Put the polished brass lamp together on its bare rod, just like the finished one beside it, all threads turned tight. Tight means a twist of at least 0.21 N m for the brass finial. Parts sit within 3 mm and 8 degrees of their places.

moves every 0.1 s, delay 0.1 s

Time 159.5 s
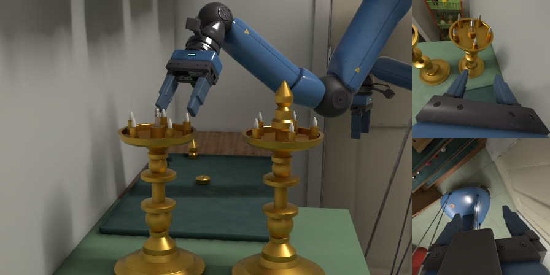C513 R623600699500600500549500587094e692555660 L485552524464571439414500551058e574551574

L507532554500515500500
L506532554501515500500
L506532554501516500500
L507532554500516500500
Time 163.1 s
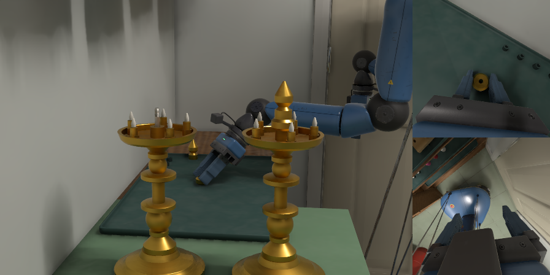C513 R623601699500600500549500587094e692555660 L495609604433571478469500595037e607560584

L500501500
hold
hold
L500491500
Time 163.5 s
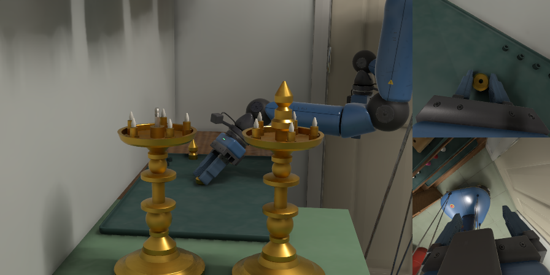C513 R623600699500600500549500587094e692555660 L495609604433571478469500595037e607560584

L500480499
L498466493500498500500
L498457485500497500500
L497457471500495500500
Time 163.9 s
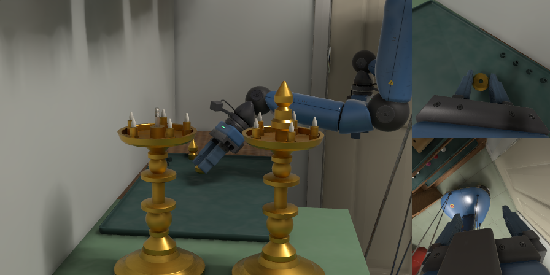C513 R623601699500600500549500587094e692555660 L495596601433571477467500594037e607560584

L495461457499492500500
L493465449499491500500
L493467446500490500500
L493467444500489501500
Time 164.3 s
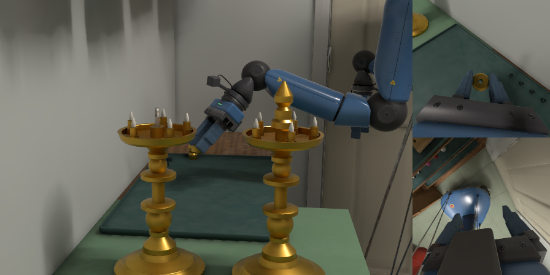C513 R623600699500600500549500587094e692555660 L492580580437571468455500589037e604560583

L494467445499488501500
L494467445499487500500
L493467445499487500500
L493467445500487500500
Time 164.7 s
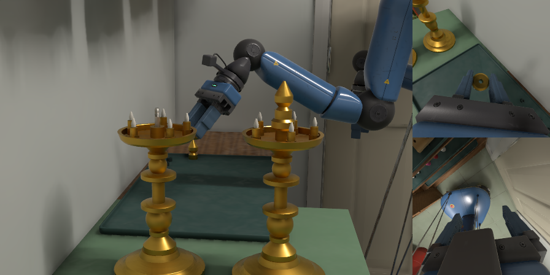C513 R623600699500600500549500587094e692555660 L490566556444571457439500579037e595559582

L494467444500487500500
L494468444499488500500
L494469445499488500500
L494470444500488500500
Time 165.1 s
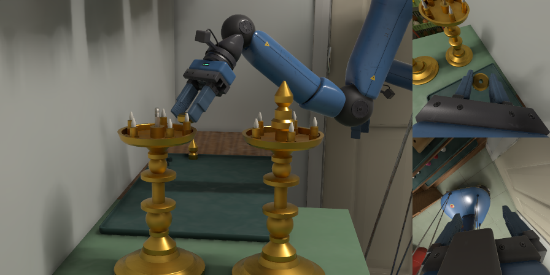C513 R623600699500600500549500587094e692555660 L487553534452571449427500569037e584556577

L494471443500489500500
L493473443499489500500
L493475444499490500500
L494478448500492501500
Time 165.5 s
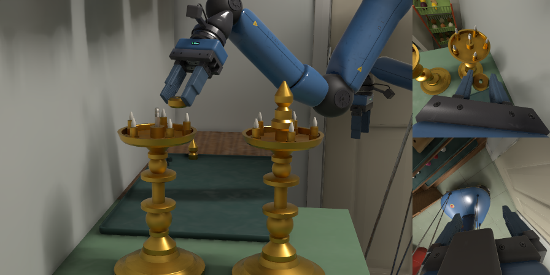C513 R623600699500600500549500587094e692555660 L485541509461571441417500555037e569548567

L496483456500494501500
L497488468499496500500
L498493480499498500500
L499496491
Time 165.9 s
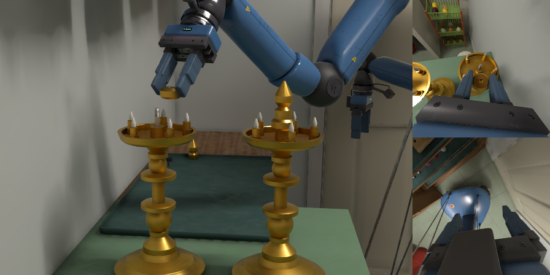C513 R623600699500600500549500587094e692555660 L483535491466571438412500548037e561540556

hold
L500499501
hold
L499500499
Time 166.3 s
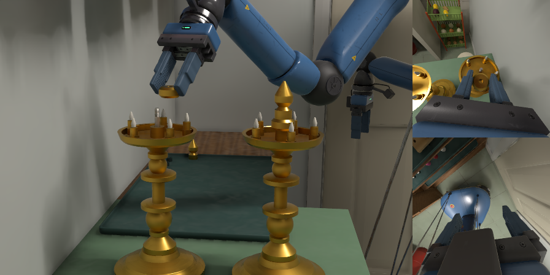C513 R623601699500600500549500587094e692555660 L483535490466571438412500548037e561540556

L495499492
L491499484
L490500482
L492502484
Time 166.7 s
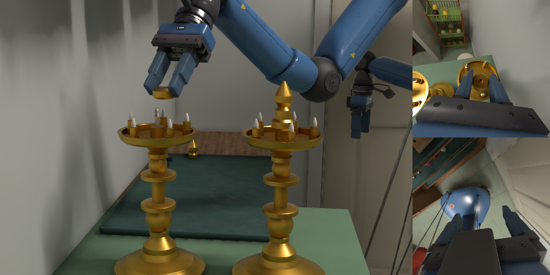C513 R623600699500600500549500587094e692555660 L480535485466571438412500548037e559538554

L494503489
L498505495
L500505499
L500505500
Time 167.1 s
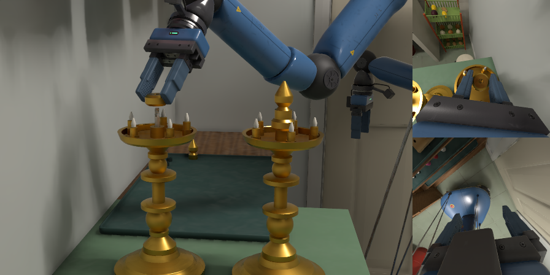C513 R623600699500600500549500587094e692555660 L478537481466571438412500548037e558536551

L500504500
L501505500
L501510500
L500514500
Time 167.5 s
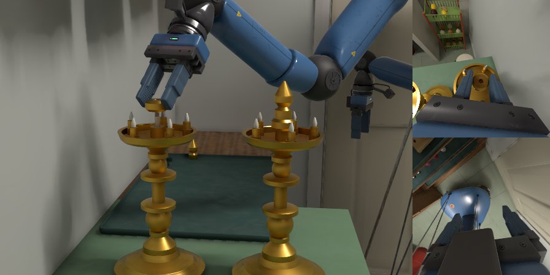C513 R623600699500600500549500587094e692555660 L478540481466571438412500548037e559537552

L500514501
L500511501500500500515
L500506500
L500502500
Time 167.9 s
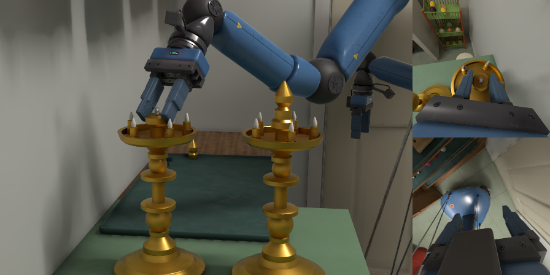C513 R623600699500600500549500587094e692555660 L478546481466571438412500548041e561539553

hold
hold
hold
L501490501
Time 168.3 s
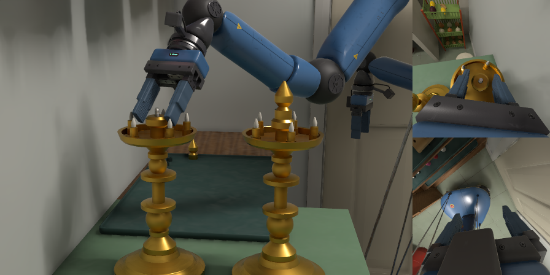C513 R623601699500600500549500587094e692555660 L478546481466571438412500548052e561539553

L501481503
L502481511500501500500
L504489521500503500487
L506501536500505500500
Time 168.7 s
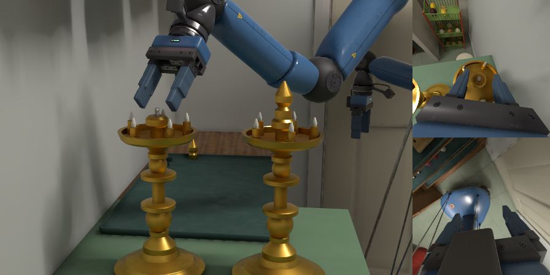C513 R623600699500600500549500587094e692555660 L479539485465571438413500549052e559538553

L507511548500506500500
L509516556500508500500
L510518560500509500500
L510519562500510500500
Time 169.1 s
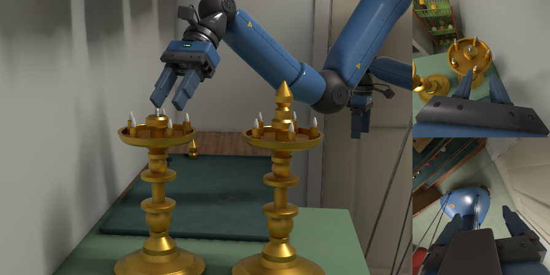C513 R623601699500600500549500587094e692555660 L482545510458570443420500560039e570548566

L510519563500511500500
L510519562501512500500
L509519562501512500500
L509519563500513500500
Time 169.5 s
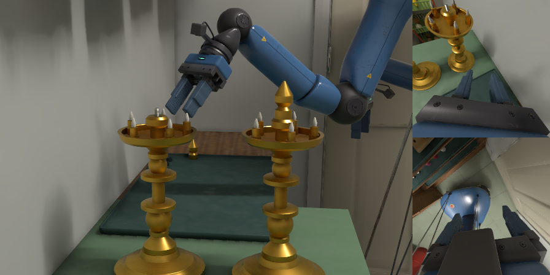C513 R623600699500600500549500587094e692555660 L487553537449570451431500572039e583555577

L508519564500514500500
L507519564501514500500
L506519564501513500500
L505520564500513499500
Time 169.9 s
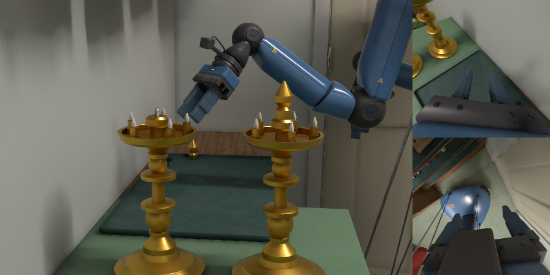C513 R623600699500600500549500587094e692555660 L490561562441570461445500584039e593558582

L503520565500514500500
L502520565501515500500
L500519565501514500500
L499519565500514500500
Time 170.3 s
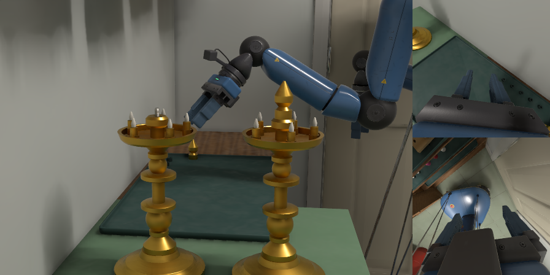C513 R623600699500600500549500587094e692555660 L491570594433570475466500594039e600559586

L498520565500514500500
L497520566501513500500
L497519565501512500500
L497518565501512500500
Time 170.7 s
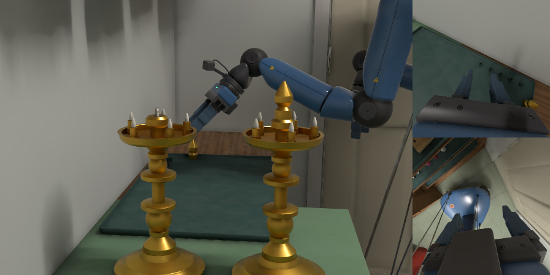C513 R623600699500600500549500587094e692555660 L490578619430570487482500598039e599559589

L496518565501512499500
L496519565500511499500
L497519564500510500500
L497517559501509500500
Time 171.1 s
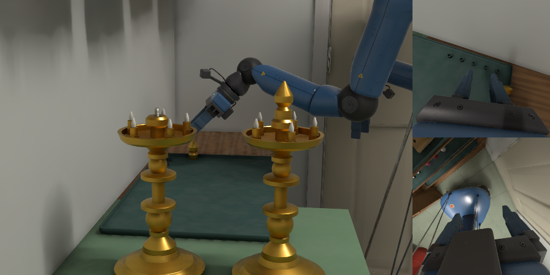C513 R623600699500600500549500587094e692555660 L488587650429571500500501600039e591556600

L497514550501507500500
L498510536501505500500
L499506523501504500500
L500502512
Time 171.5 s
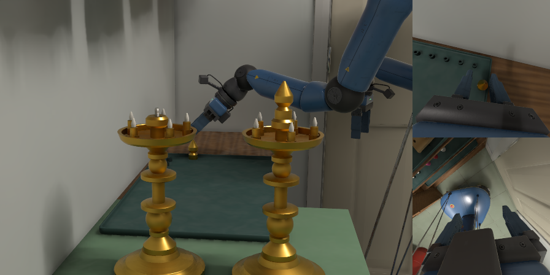C513 R623601699500600500549500587094e692555660 L487592666429571505508500600039e586553606

hold
L500500500
hold
L499502499
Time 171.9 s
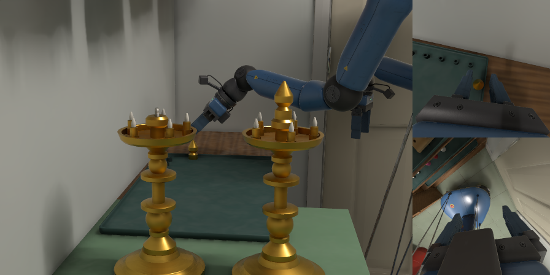C513 R623600699500600500549500587094e692555660 L487592668430571507509500600039e586552608

L499511499
L500520499
L500523499
L500520500
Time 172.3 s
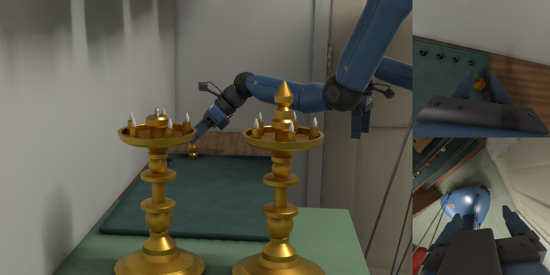C513 R623600699500600500549500587094e692555660 L487599668430571507509500600039e585552608

L500516500
L501512500
L501506500
L500501500
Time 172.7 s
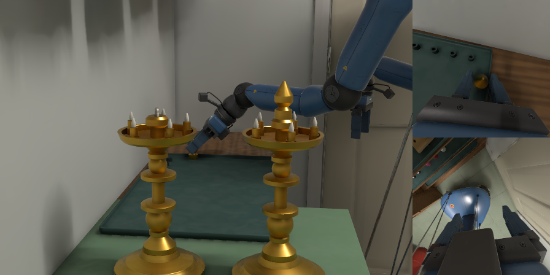C513 R623601699500600500549500587094e692555660 L487605668430571507509500600039e585552608

hold
L500500500500500500479
hold
L500500500
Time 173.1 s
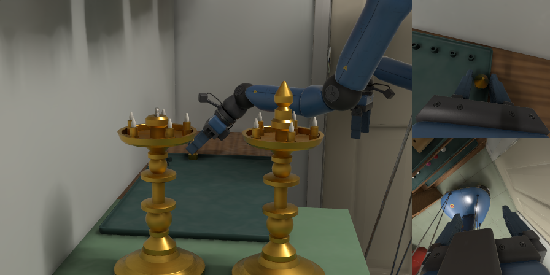C513 R623601699500600500549500587094e692555660 L487605668430571507509500600037e585552608

hold
hold
hold
hold
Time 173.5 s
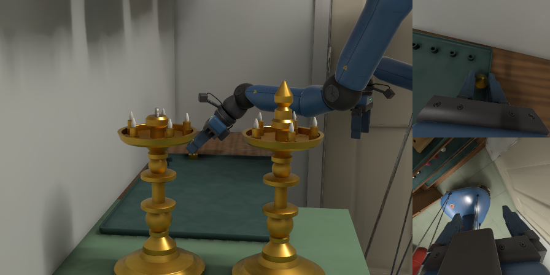C513 R623601699500600500549500587094e692555660 L487605668429571507509500600029e585552608

hold
L500490500
L500479499
L499467494500498500500
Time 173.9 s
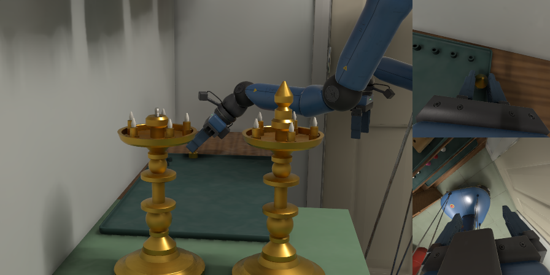C513 R623601699500600500549500587094e692555660 L487602668430571507509500600029e585552608

L500461484500496500500
L499464469500495500500
L498471454500493500500
L497476444500490501500
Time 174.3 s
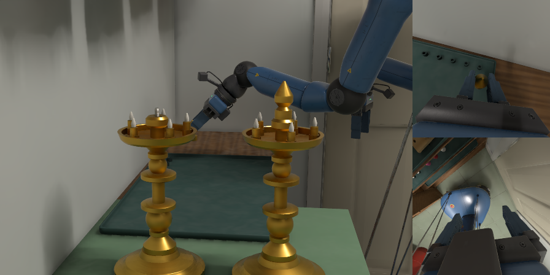C513 R623601699500600500549500587094e692555660 L487586655430571501501500600029e588555602

L497478440499489501500
L497479438499488500500
L497479438500487500500
L497479438500487500500
